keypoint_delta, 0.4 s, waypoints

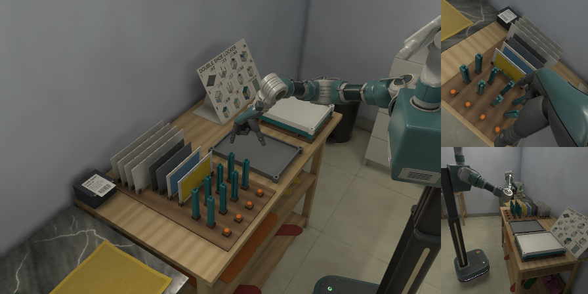R 95 918 1129, 11 96 -25, -92 20 35, 72, tips 15 -12 123, 16 105 124, 6 44 74, -10 40 67, -22 39 60. Base. Camera 2010, 0 64 77, 100 0 0

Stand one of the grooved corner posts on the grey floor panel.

R488493487479516521495498540t500500500i500500500m500500500r500500500l501500500
